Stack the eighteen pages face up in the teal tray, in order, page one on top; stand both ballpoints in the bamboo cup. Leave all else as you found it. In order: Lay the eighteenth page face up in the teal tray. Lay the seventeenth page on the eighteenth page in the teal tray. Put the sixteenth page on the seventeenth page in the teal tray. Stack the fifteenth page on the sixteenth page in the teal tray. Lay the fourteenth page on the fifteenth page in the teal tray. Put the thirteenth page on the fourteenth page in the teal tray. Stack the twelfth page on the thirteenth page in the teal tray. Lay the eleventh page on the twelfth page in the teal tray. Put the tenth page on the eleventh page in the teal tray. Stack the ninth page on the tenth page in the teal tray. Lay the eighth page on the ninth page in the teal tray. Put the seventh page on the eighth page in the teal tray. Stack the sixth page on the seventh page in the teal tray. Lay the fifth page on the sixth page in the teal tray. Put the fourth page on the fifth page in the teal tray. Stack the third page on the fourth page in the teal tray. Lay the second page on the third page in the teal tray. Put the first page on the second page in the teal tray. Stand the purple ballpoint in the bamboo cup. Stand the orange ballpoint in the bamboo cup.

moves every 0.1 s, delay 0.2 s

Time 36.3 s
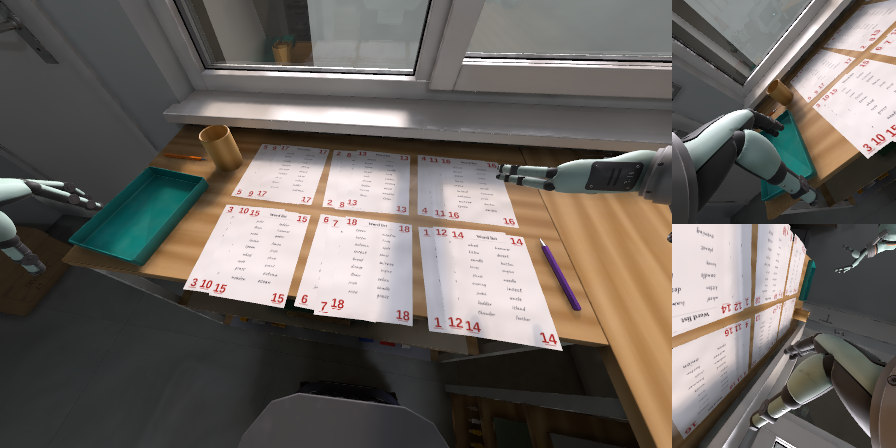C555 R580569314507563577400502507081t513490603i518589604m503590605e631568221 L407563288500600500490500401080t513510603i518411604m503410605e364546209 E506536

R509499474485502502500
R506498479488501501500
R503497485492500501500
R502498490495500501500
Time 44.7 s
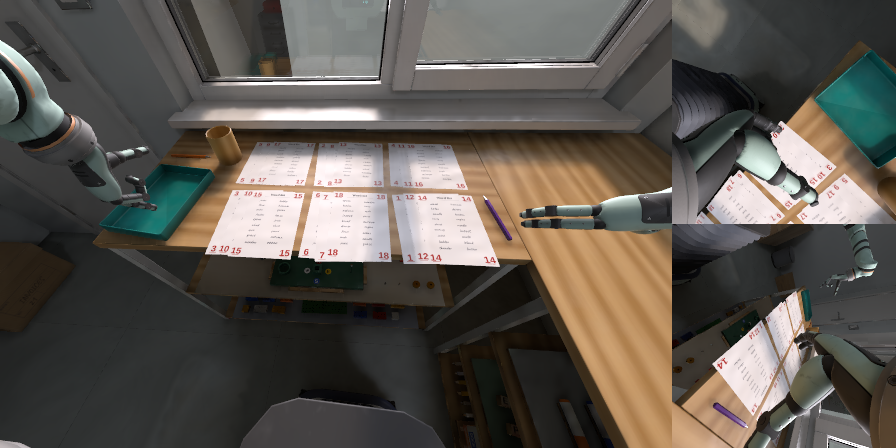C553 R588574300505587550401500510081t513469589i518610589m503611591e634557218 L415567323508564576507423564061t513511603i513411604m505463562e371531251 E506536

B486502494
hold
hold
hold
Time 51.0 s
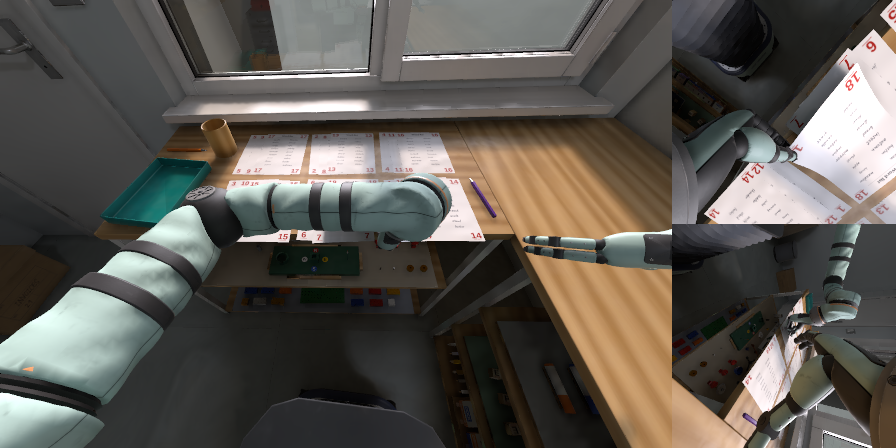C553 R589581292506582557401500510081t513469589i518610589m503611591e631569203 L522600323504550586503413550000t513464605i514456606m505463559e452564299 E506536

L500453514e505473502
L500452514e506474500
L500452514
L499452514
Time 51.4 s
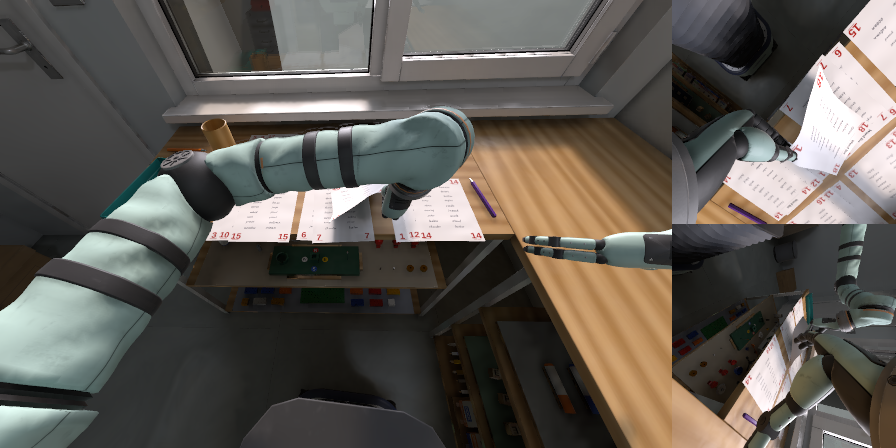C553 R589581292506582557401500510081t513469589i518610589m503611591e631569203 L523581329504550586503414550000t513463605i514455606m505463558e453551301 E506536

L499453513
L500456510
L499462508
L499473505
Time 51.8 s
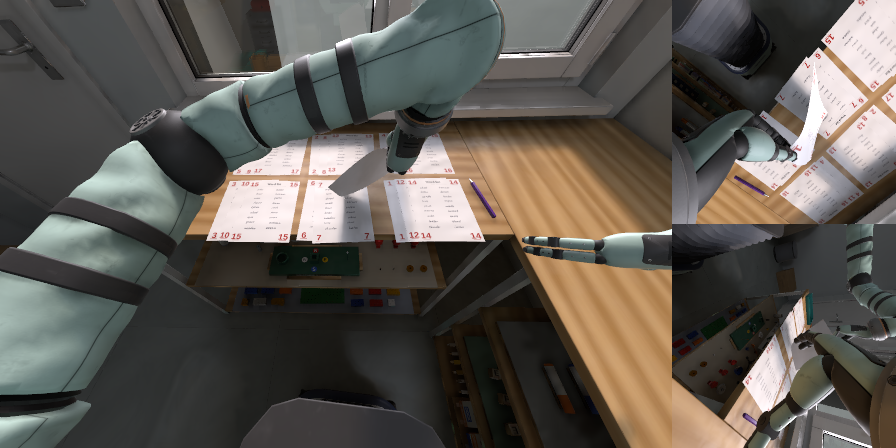C553 R589581292506582557401500510081t513469589i518610589m503611591e631570203 L523561335504551586503414551000t513463605i514455606m505463558e456537300 E506536

L499484502
hold
hold
hold
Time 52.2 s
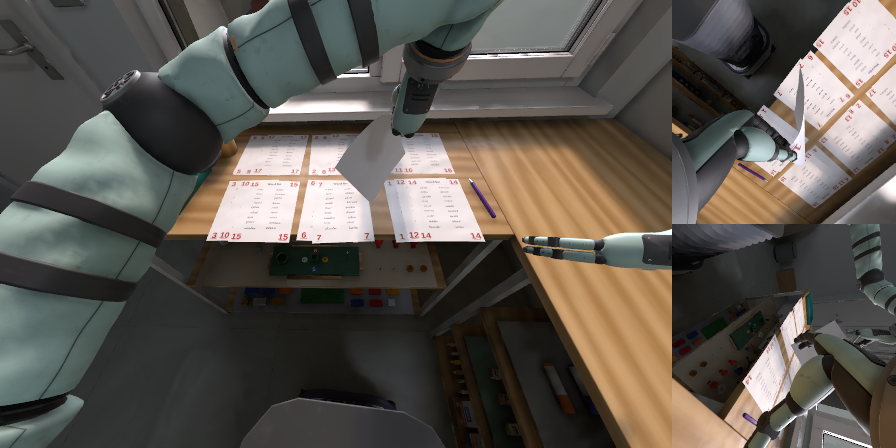C553 R589581292506582557401500510081t513469589i518610589m503611591e631570203 L523549338504550586503414550000t513463605i514455606m505463558e458530298 E506536

hold
hold
hold
hold
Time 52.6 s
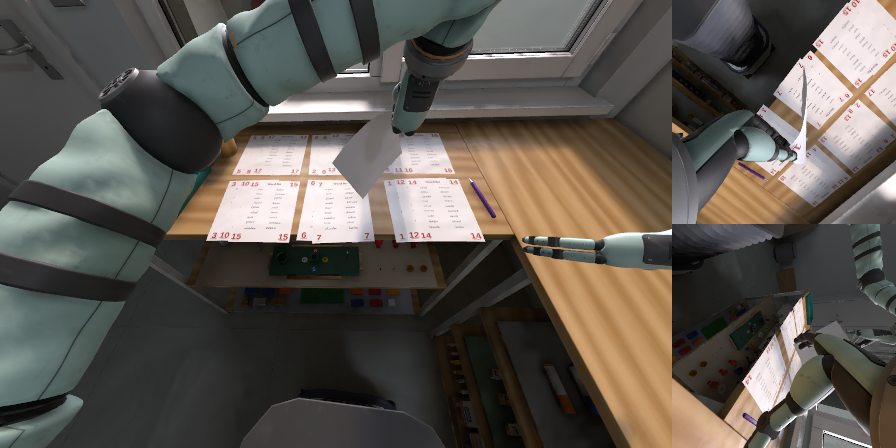C553 R589581292506582557401500510081t513469589i518610589m503611591e631570203 L523549338504550586503414550000t513463605i514455606m505463558e458530298 E506536

hold
hold
hold
hold
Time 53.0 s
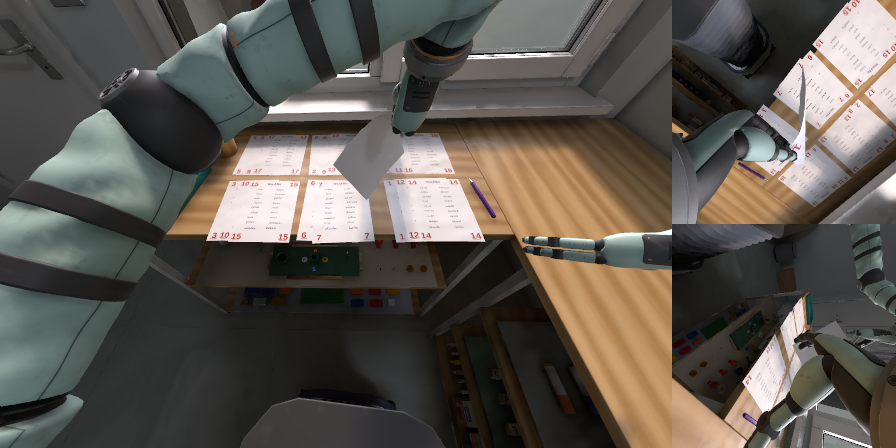C553 R589581292506582557401500510081t513469589i518610589m503611591e631570203 L523549338504550586503413550000t513463605i514455606m505463558e458530298 E506536

hold
hold
hold
hold
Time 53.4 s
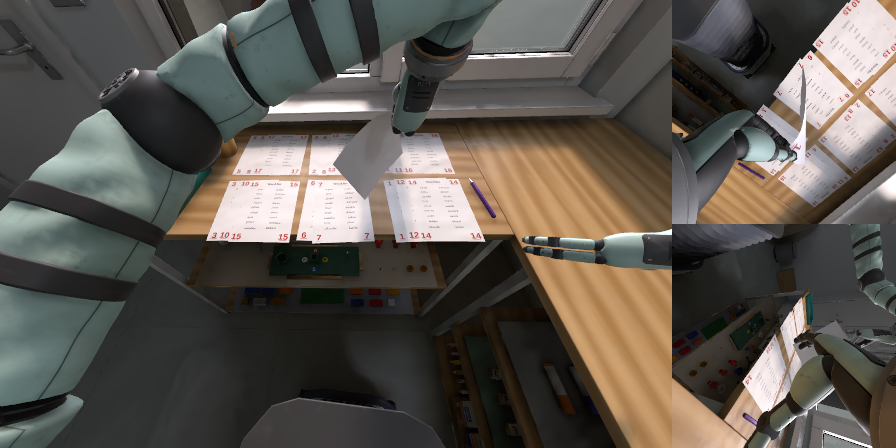C553 R589581292506582557401500510081t513469589i518610589m503611591e631570203 L523549338504550586503413550000t513463605i514455606m505463558e458530298 E506536

B502500502
B509501512
B520502527
B531503542
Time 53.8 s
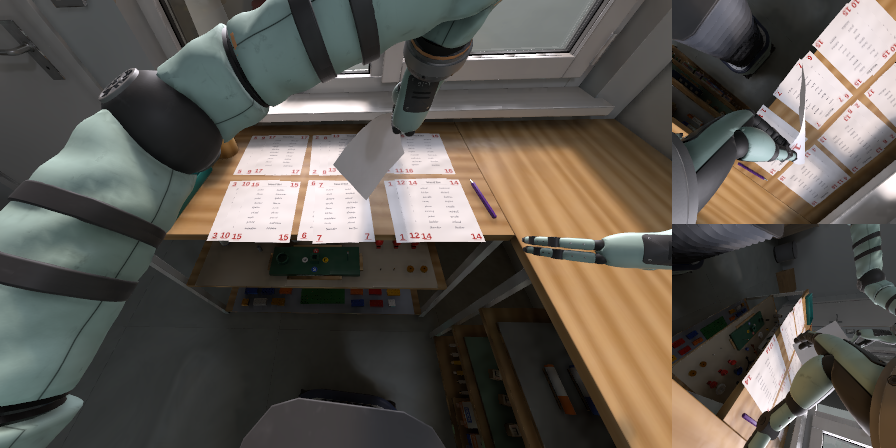C553 R589581293506582558401500510081t513469589i518610589m503611591e631570203 L523548338504550587503413550000t513463605i514455606m505463558e459530299 E506536

B541504554
R498499502 B547505563
B550506568
B550506567
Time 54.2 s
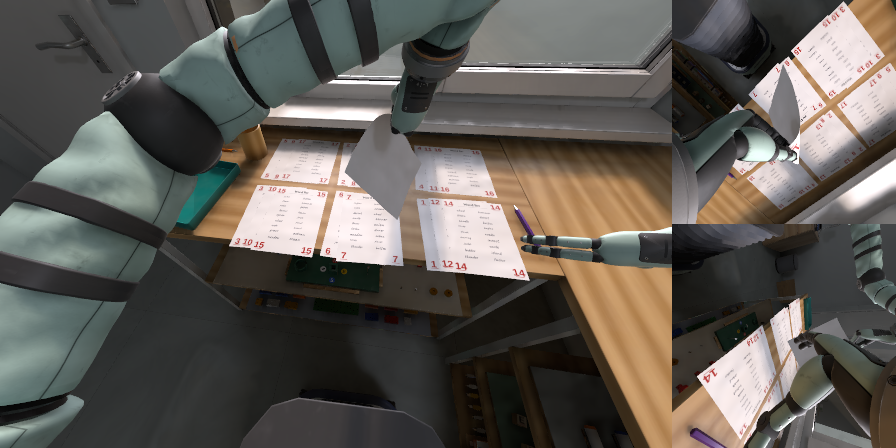C553 R589581293506582557401500510081t513469589i518610589m503611591e631569198 L523549339504550586503414550000t513463605i514455606m505463558e460530297 E506536

B547506563
B540505555
B532503544
B522502530
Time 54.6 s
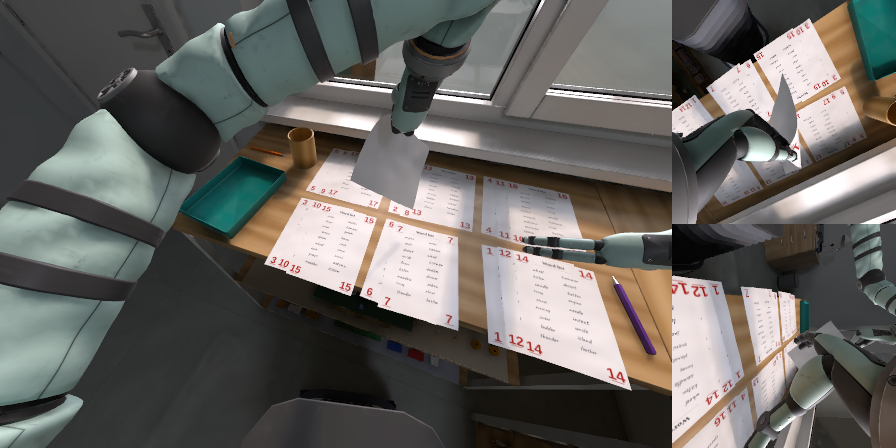C553 R589581292506582557401500510081t513469589i518610589m503611591e631569197 L523549338504550586503414550000t513463605i514455606m505463558e460529296 E506536

B510501514
hold
hold
hold
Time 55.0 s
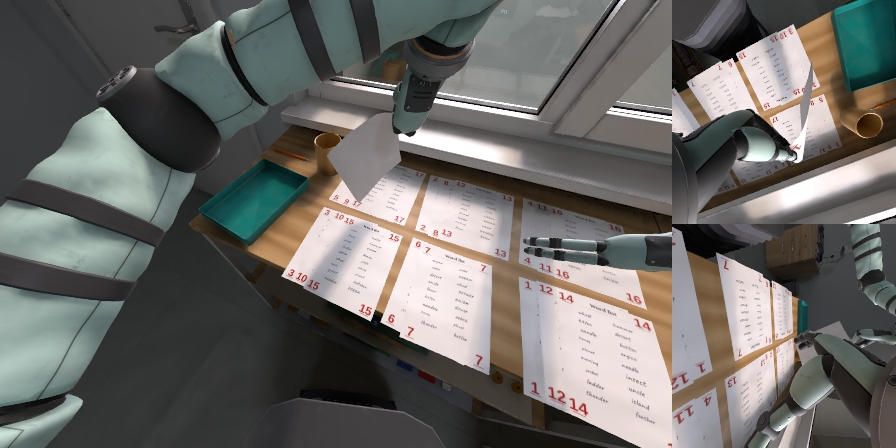C553 R589581291506582557401500510081t513469589i518610589m503611591e631569201 L523549337504550586503414550000t513463605i514455606m505463558e458529297 E506536

hold
hold
hold
hold
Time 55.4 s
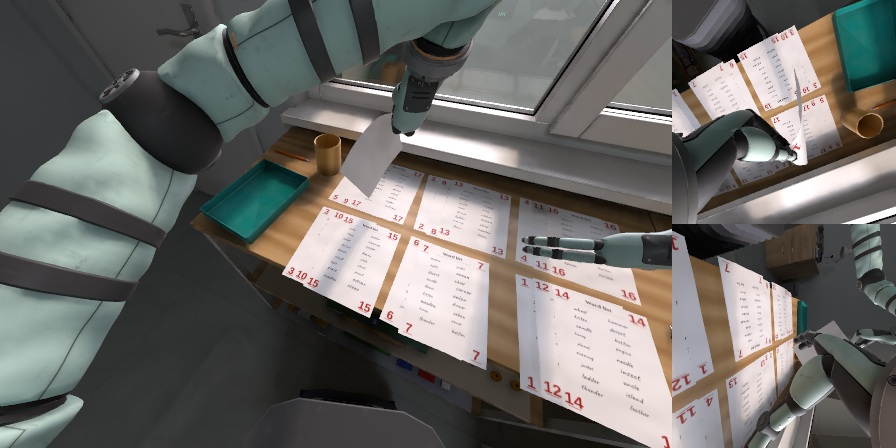C553 R589581293506582557401500510081t513469589i518610589m503611591e631570203 L523549338504550586503414550000t513463605i514455606m505463558e458530298 E506536

L495498498500501500500
L477498504500505500500
L457498511500509500500
L448499513500511500500
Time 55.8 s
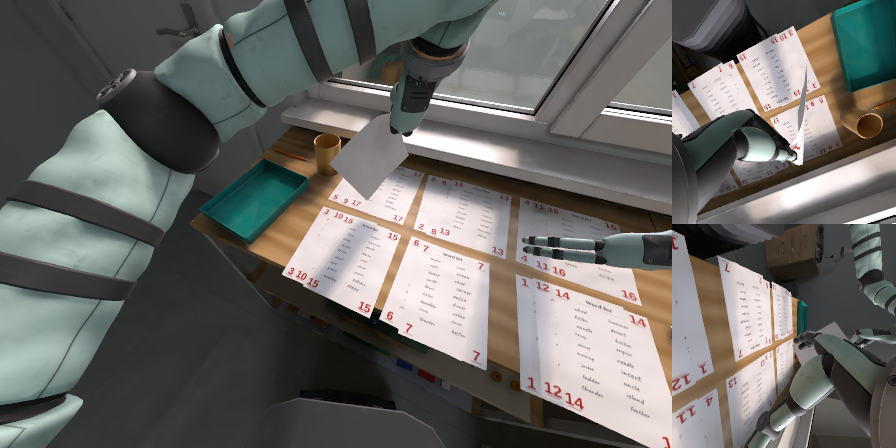C553 R589581292506582557401500510081t513469589i518610589m503611591e631570203 L521549339506550586504414550000t513463605i514455606m505463558e457530299 E506536

L447499513500512500500
L448498512500512500500
L449498512500512500500e459521497
L449498512500511500500e462522494
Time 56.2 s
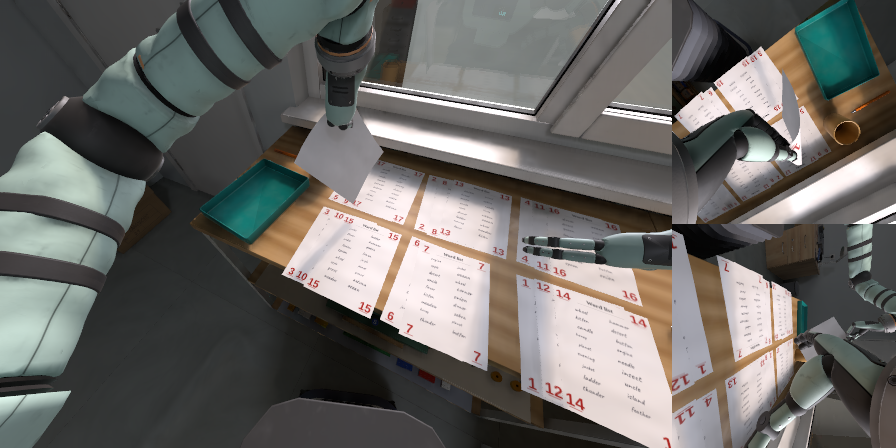C553 R589581292506582557401500510081t513469589i518610589m503611591e631570203 L500549344521550584512413548000t513463605i514455606m505463558e437535301 E506536

L449498513500511500500
L449498513500511500500
L450499512500511500500
L453498511501510501500
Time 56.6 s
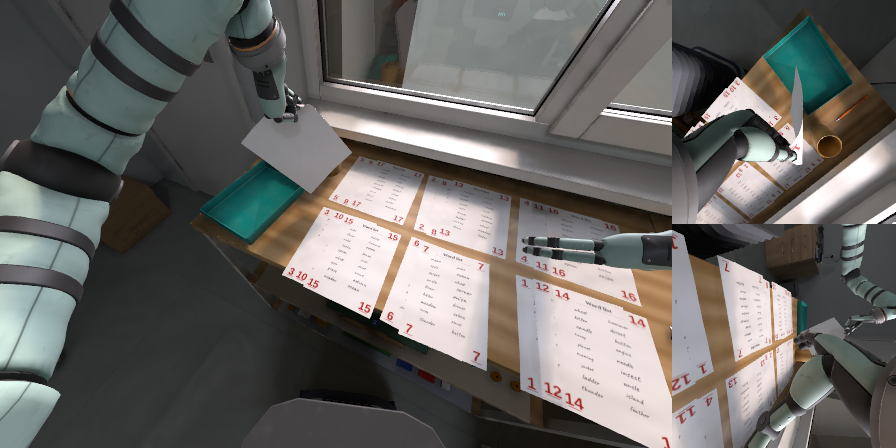C553 R590581293506582557401500510081t513469589i518610589m503611591e631570203 L478549350536550579520413546000t512463605i514455606m505463558e418544299 E506536

L457498510501508501500
L464499509500505500500e488510494
L470500506e492509496
L476504502
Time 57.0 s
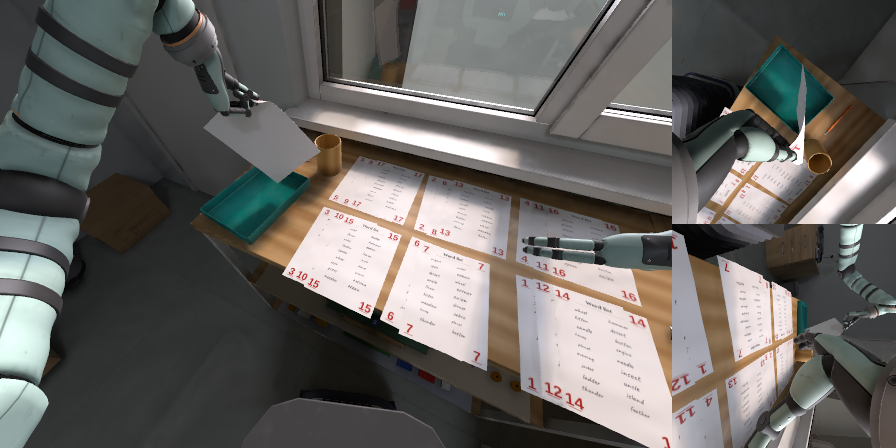C553 R590581292506582557401500510081t513469589i518610589m503611591e631570203 L459548355547550573527413542000t512463605i514455606m505463558e406549293 E506536

L482510496
L487518487
L490524480
L492527473
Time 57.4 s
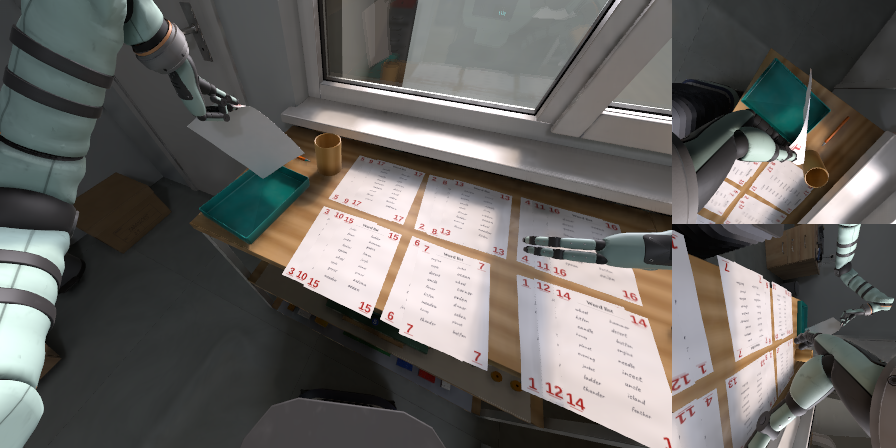C553 R590581292506582557401500510081t513469589i518610589m503611591e631570203 L449552355547550573527413542000t512463605i514455606m505463558e401553290 E506536

L493529469
L495531467
L496534468499501500500e485528477
L497538471498501501500e490531478
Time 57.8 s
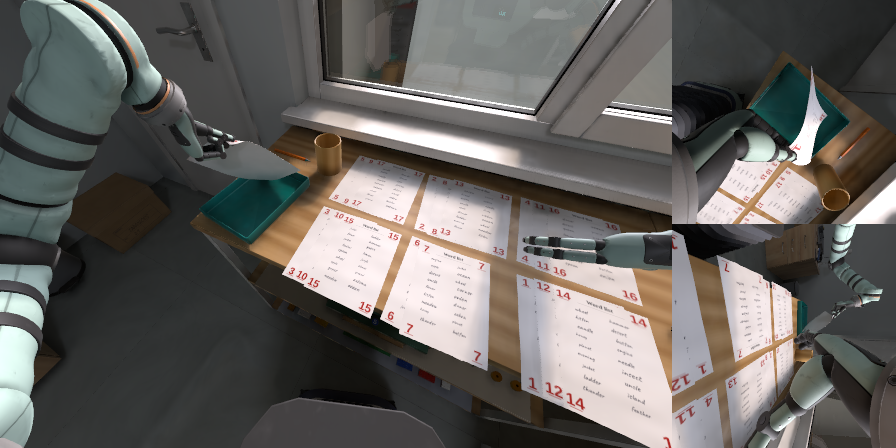C553 R590581292506582557401500510081t513469589i518610589m503611591e632570203 L446565343547549573527413541000t512463605i514455606m505463558e391562282 E506536

L498541475e494532479
L499541481498500501500e498532480
L500539485e502532482
L500535489499500501500e505530484
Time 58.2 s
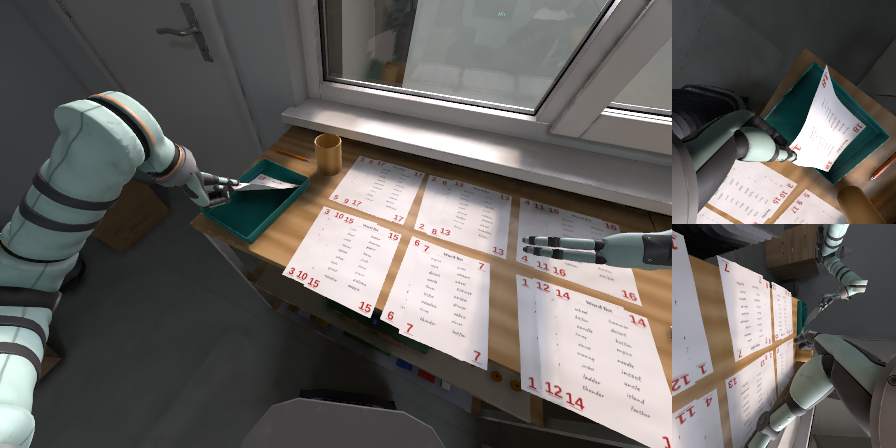C553 R590581292506582557401500510081t513469589i518610589m503611591e632570203 L445583332547551572528414542000t512463605i514455606m505463558e386575271 E506536

L500531492e506526487
L500520495499500500500e506517491
L500510497499500500500
L500503499
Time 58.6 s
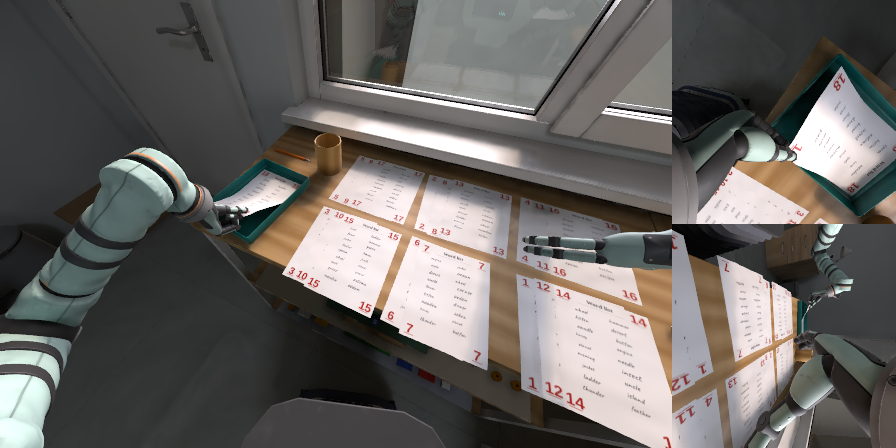C553 R590581292506582557401500510081t513469589i518610589m503611591e632569203 L445598327547552571529415544000t512463605i514455606m505463558e387587263 E506536

hold
hold
hold
hold
L500497500t501495498i501507498
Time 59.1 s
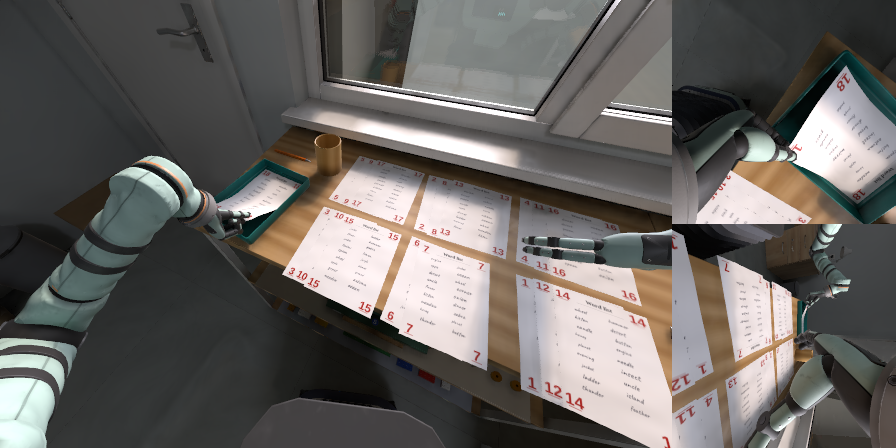C553 R590581293506582557401500510081t513469589i518610589m503611591e632570203 L445600328546553571529415544000t512463605i514455606m505463558e388590262 E506536

L500496501t501502500i500500499m500500501
L500495501t500511500i499492500m500501504
L500495500t501512499i499489500
L497496496t501513498i499489499m500500503
L494496491t500507499i499494500
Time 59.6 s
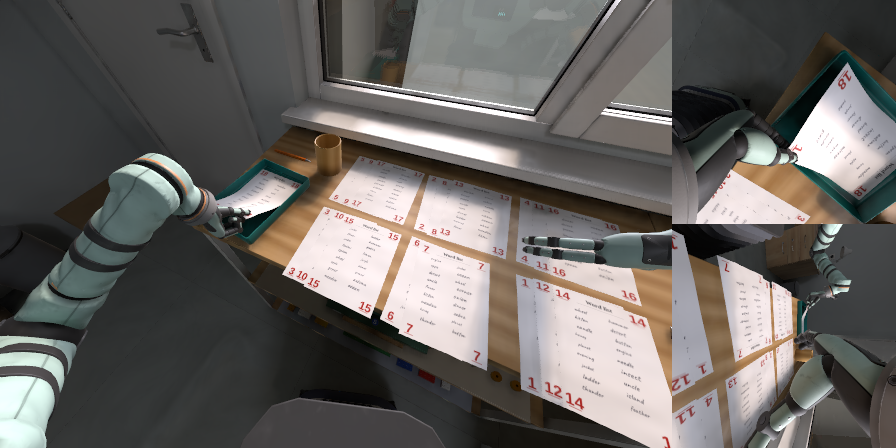C553 R590581293506582557401500510081t513469589i518610589m503611591e632570203 L445599328546553571529415544000t512466606i514454605m505463559e388589263 E506536

L493495488m500500501
L493494488
L495486492
L497478496t500499500
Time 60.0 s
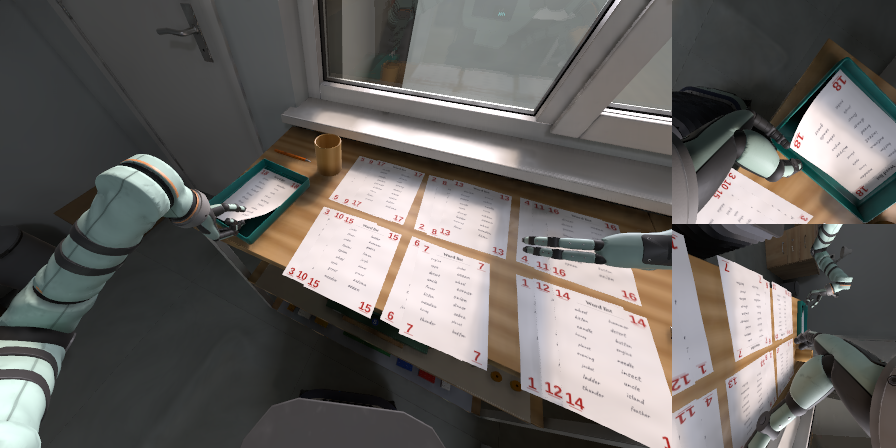C553 R590581293506582557401500510081t513469589i518610589m503611591e632570203 L444598325546553571529415544011t513477604i512444605m505463562e385588261 E506536

L499472498e494476511
L499468498e495474512
L499468499e497473512
L500470499e497475510
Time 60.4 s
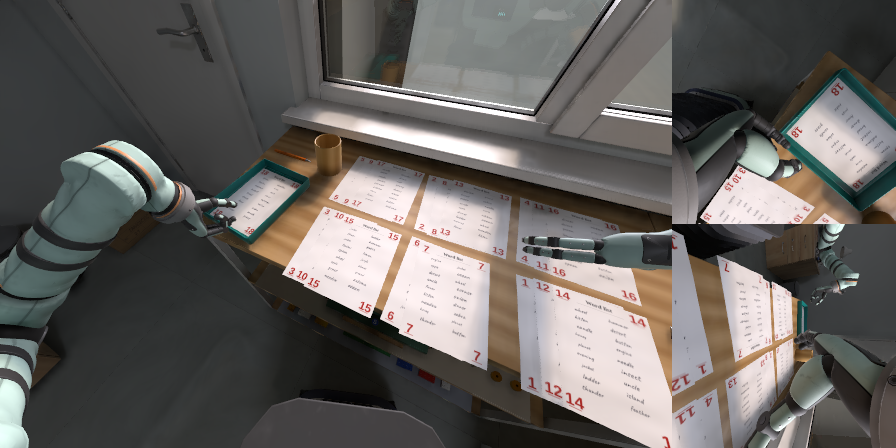C553 R590581293506582557401500510081t513469589i518610589m503611591e632570203 L442589323546553571529415544011t513477604i512444606m505463563e381579262 E506536

L500479499e499483507
L499488499e501491504
hold
L500498499
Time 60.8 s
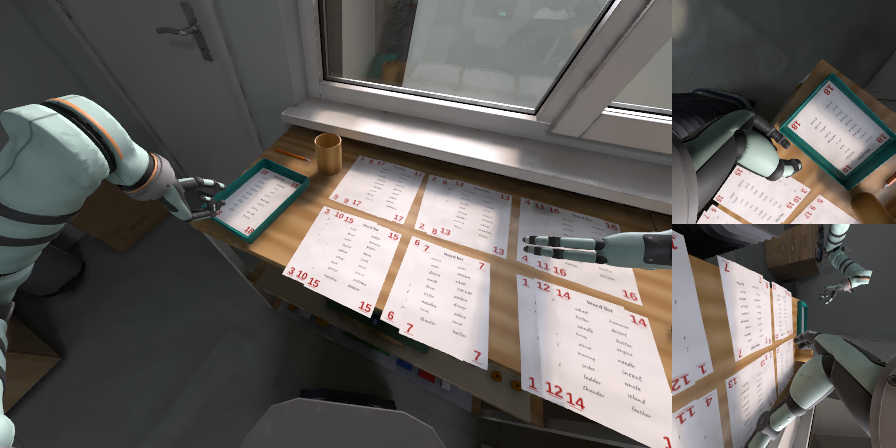C553 R590581292506582557401500510081t513469589i518610589m503611591e632569203 L442577323546553571529415544010t513477604i512444606m505463563e379569266 E506536

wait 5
L500499499
hold
hold
R484502514495502502500t500503503i500497503m500497503 L522503501498500501500t500503500i500498500
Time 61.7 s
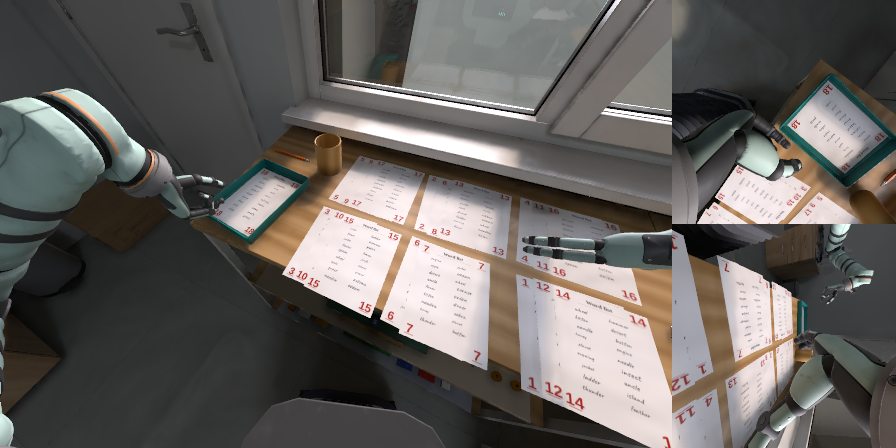C553 R590581293506582557401500510081t513469589i518610589m503611591e632570203 L442577323546553571529415544010t513477604i512444606m505463563e379568266 E506536

R468505528489505504500t500505504i500495504m500495504 L544509503497499502500t500505500i500496500
R464506534487506505500t500504504i500496504m500495504e503470553 L551511505497498502500e535501539
R464505533488506505500t500503503i500496504m500494504e495487556 L551511503497498501500e539504537
R464504532488507505500t500502502i500496503m500495504e489503557 L551510502497498501500t500501500e542503534
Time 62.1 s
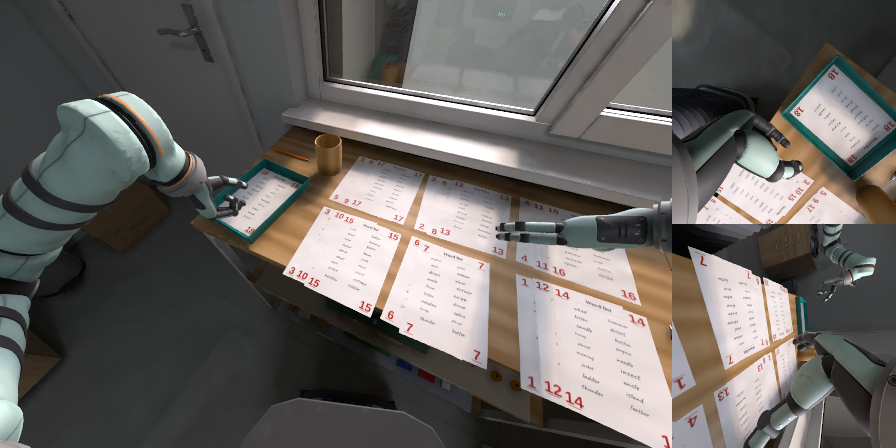C553 R581583301505588548401498515081t513472592i518607592m503607594e633563213 L455580324544556570530417547014t512480604i512442606m505463563e384567274 E506536

R463504531488507506500i500495504m500496503 L551509502498498502500e545502531
R462505532488506506500t500502502 L551509502498499501500e547503527
R462505533488505505500t500503502 L551510502497499501500e548504523
R462505533489506505500t500503502 L551511503497498501500e551504519
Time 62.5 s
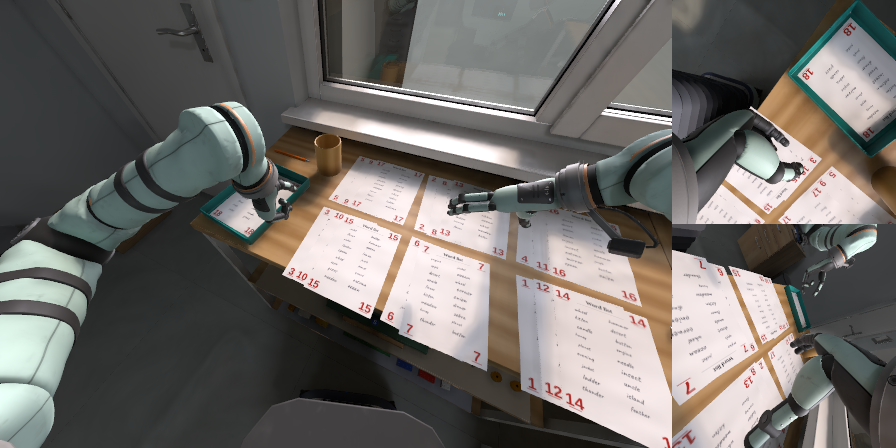C553 R565587314502596529404494526081t513474594i518602596m503602598e629561237 L477585326540560569531420552017t512481604i512440606m505463563e403567289 E506536

R462505533489506505500t500503501i500496502m500498501 L551510503498498501500e552505515
R462506532488506505500t500501500i500499500m500499500 L551510502498499501500e552506510
R463506532488507505500t500501500 L549511502497499501500e552506506
R463506532489507505500i500502499m500501500 L544514504498498501500e547509500
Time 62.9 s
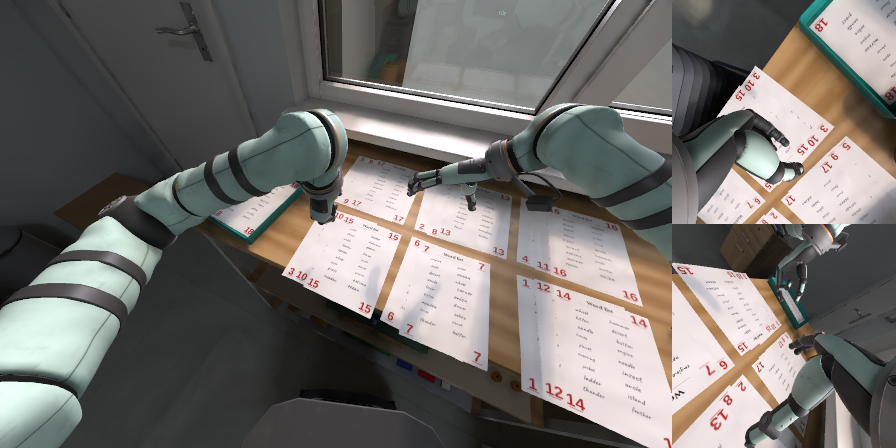C553 R549590329496599510407493535081t513478596i517599598m503601599e616565259 L500590327537564567531423556017t512482604i512440606m505463563e424567297 E506536

R464508530489506505500 L536518507499499500500e540514496
R469513525491504504500 L524520509499500500500e528518493
R476519518494503502500 L513522509
R484523511498503501500 L506516507
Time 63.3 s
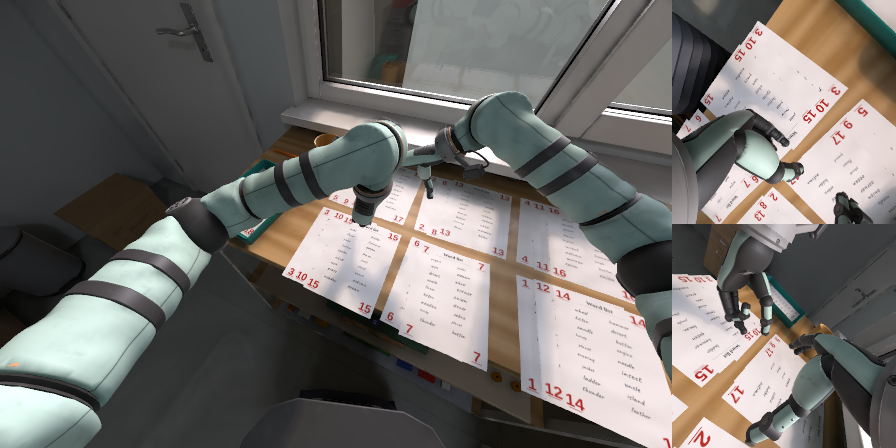C553 R533594342489599492411494544081t513479597i518601597m503601599e599566274 L517598330534567565532426559017t512482604i512440606m505463563e444570298 E506536

R490524505500502501500 L503508503
R495517501 L501502500
R497509500
hold
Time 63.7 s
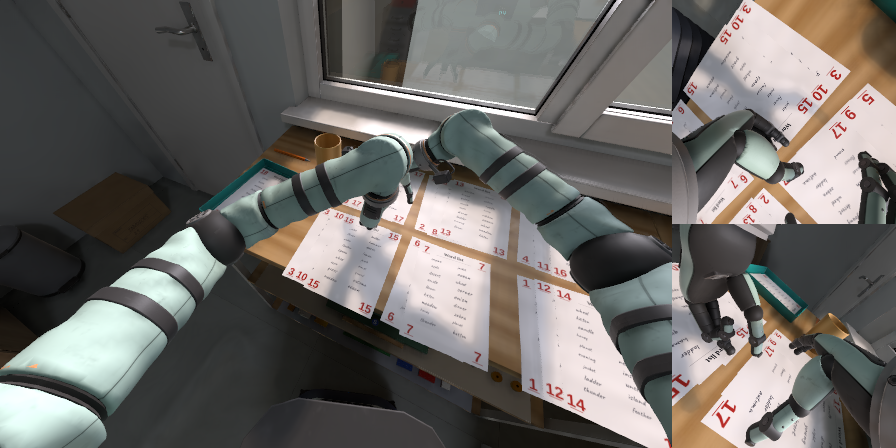C553 R527605346487599489412494547081t513479597i518601597m503601599e589571278 L521605333534568565532426560017t512482604i512440606m505463563e450575296 E506536

L499499499
hold
hold
R498507499
R498515500
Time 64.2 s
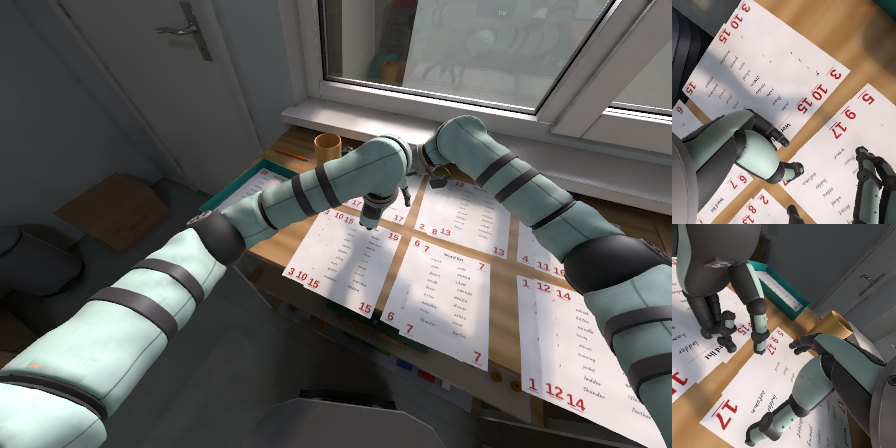C553 R527606347487599489412494547081t513479597i518601597m503601599e588572278 L520605333534568565532426560017t512482604i512440606m505463563e449576296 E506536

R498513499
R500508499
R502502497
R504499496
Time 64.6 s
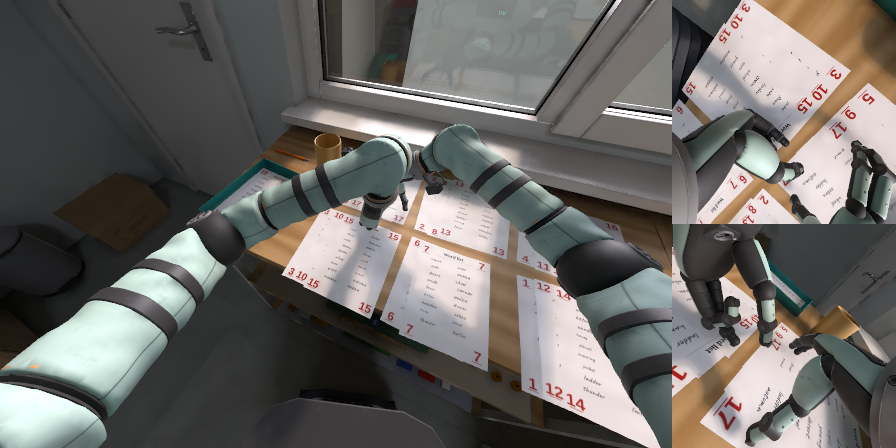C553 R527611347487599489412494547081t513479597i518601597m503601599e587575278 L520605333534568565532426560017t512482604i512440606m505463563e449576295 E506536

R506498496
R505498496
R502499497499500498500
R500500498499499497500
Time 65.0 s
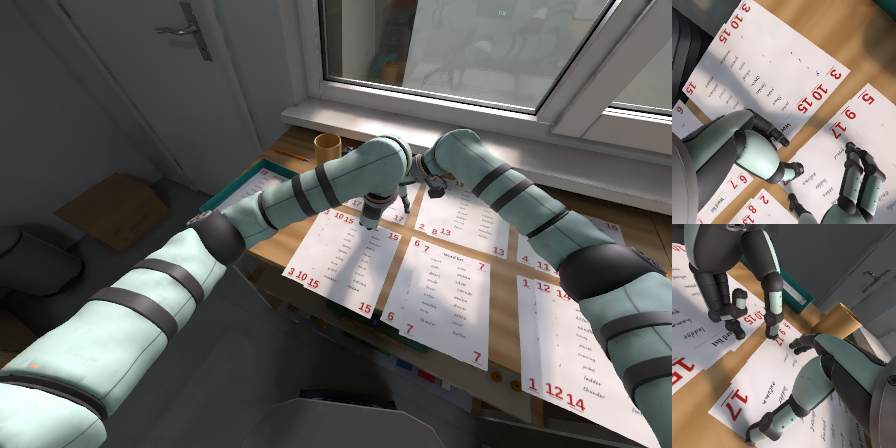C553 R529612346487599489412494547081t513479597i518601597m503601599e589575277 L520605333534568565532426560017t512482604i512440606m505463563e449576296 E506536

R499501499499499497500
R499500499498500497500t500501501i500498501m500498501
R498499499499500498500t500502501i500497501
Rt500505503i500495502m500496501
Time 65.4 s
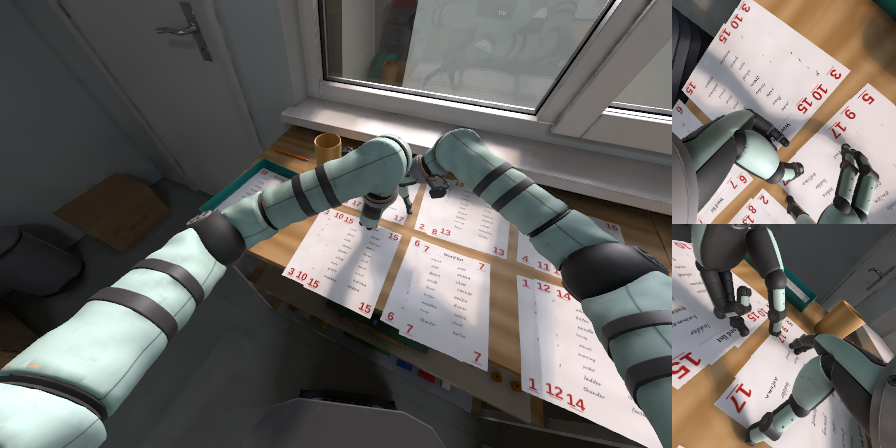C553 R529613346490599488412497547081t513479597i518601597m503601599e588575277 L520605333534568565532426560017t512482604i512440606m505463563e449576296 E506536

R498500499t500502502i500498502m500496502
R498500500t500501500i500501500m500499500
R498499500t500498499i500501500m500499501
R498499499t500502501i500499500
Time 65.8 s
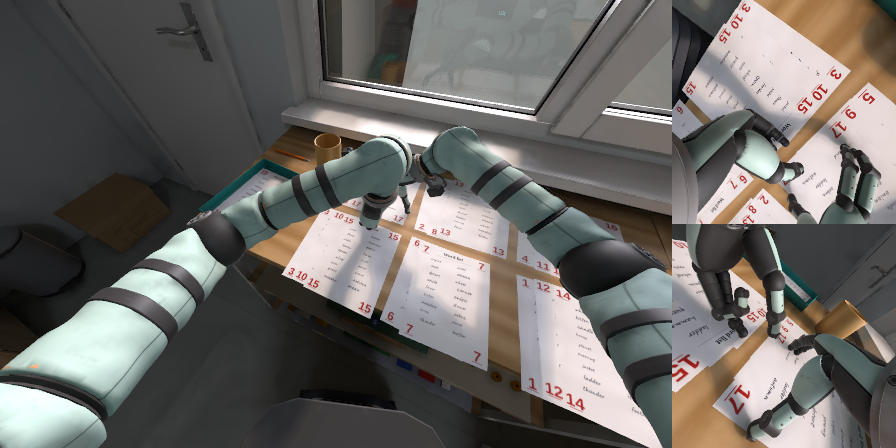C553 R529613346491599487412498547081t513482599i517597599m503600599e588574278 L520605333534568565532426560017t512482604i512440606m505463563e449576296 E506536

R498499499i500496502
Rt500506503i500494503m500498501
Rt500501501i500498501m500496503
Rm500499500
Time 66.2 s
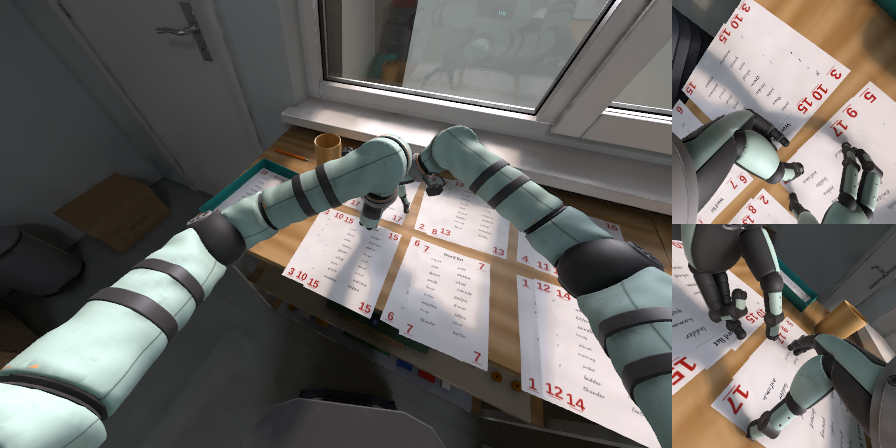C553 R528613346492599487412499547081t513482599i517597600m503599599e587574278 L520605333534568565532426560017t512482604i512440606m505463563e449576296 E506536

Rt500504501i500499500m500498501 L499498500
Rt500506502i500497501m500497501 L502501507
Rt500505501i500498501 L505505516501500499500
Rt500502501 L507504517
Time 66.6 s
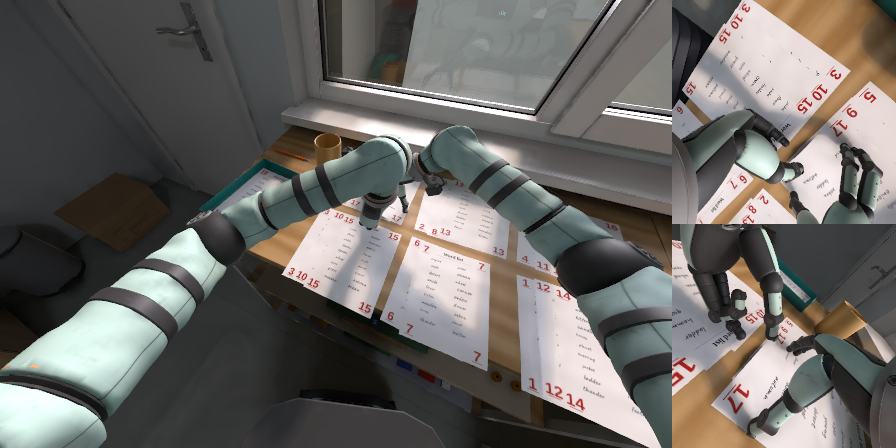C553 R528613346492599487412499547081t513484600i517594601m503599600e587574279 L520605333534568565532426560017t512482604i512440606m505463563e450576296 E506536

L507500514t500498500i500503500
L505499510t500495500i500506500
L503499507
L502499503t500495500i500507500
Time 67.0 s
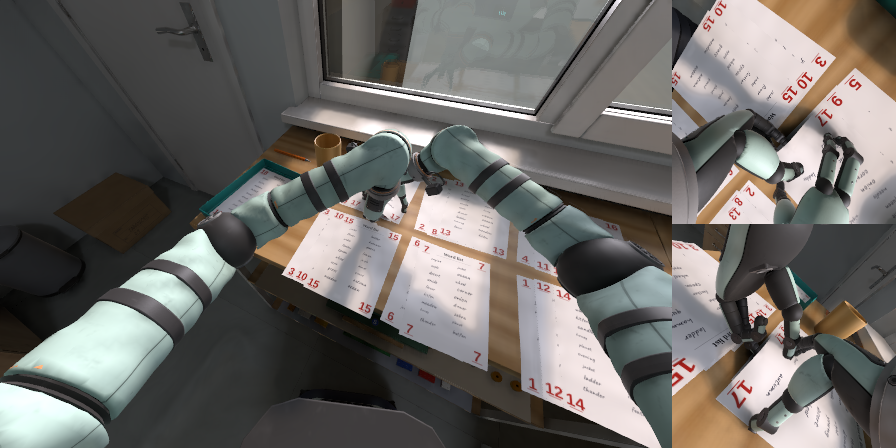C553 R528612346492599487412499547081t513487601i517592602m503598600e587574279 L523607340535567565531426559017t512481604i512440606m505463563e454576295 E506536

L500499500t500496500i501507500
R500493498t500499500i500501500 L499499498t500496500i501507499
R501483498t500496498i500504498m500500501 Lt500496500i501508499
R506470496t500494497i500505497m500502499 L498499498502500499500t500496500i501507500
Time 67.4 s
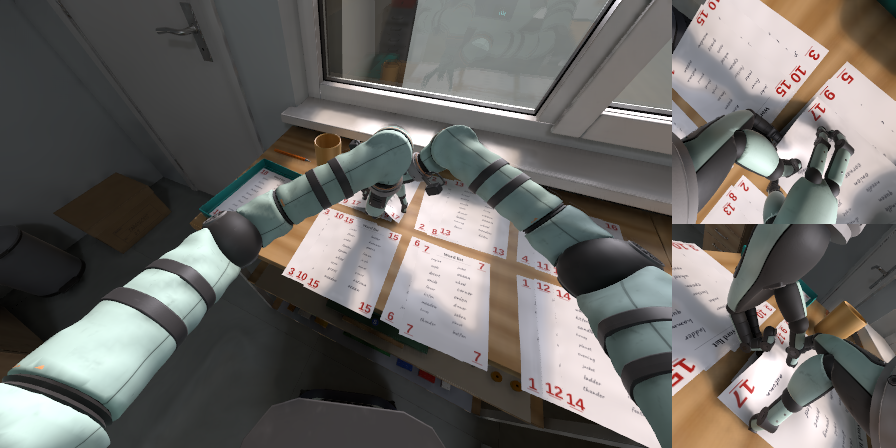C553 R528612346492599487412499547081t513487601i517592602m503598600e587574279 L524607342535567566531426559008t513476604i513447606m505463563e456575295 E506536

R511460492m500502499 L498498497503500498500t500496500
R515461487502500499500 L498497496504500498500t500496500i501506499
R518466482505500497500i500502500 L498498497504500498500t500496500i501507498
R520474476508500495500 L498498498504499497500t500495500
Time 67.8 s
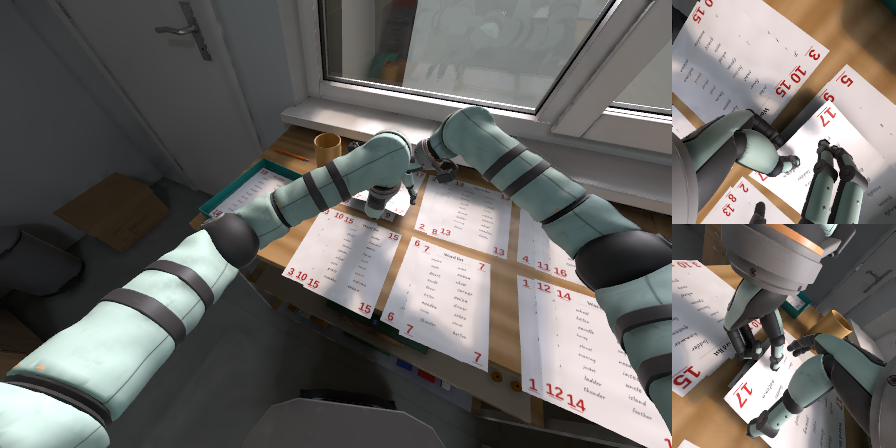C553 R531601344492599487412499547081t513482599i517596599m503598600e591568278 L524607342536565567530424557000t513471604i514454606m505463563e455576294 E506536

R523481471510500494500 L499497497503498495500t500495500
R524486467512500493500 L498496497503497494500t500494500
R524488465513499493500 L498496497503497494500t500492500
R524489465513499493500 L498494498502497493500t500491499
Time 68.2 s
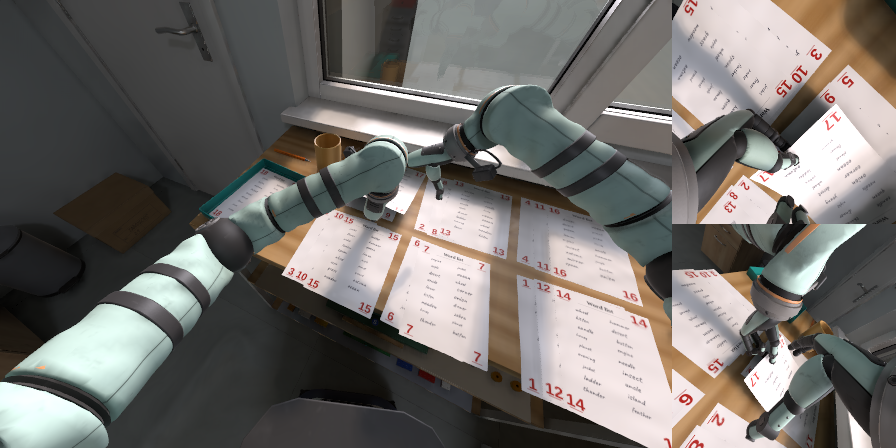C553 R540590335499600499412499547081t513481599i517598599m503598600e605563270 L524607341538559571525419553000t513469605i514458605m505463563e452579294 E506536

R524489465514500492500 L498492499501496492500
R523490467513500492500 L499490499500495491500t501490497i501507497m500500498
R521491471511500493500 L499490499500495492500m500500497
R514493479507500495500 L499493500500497495500
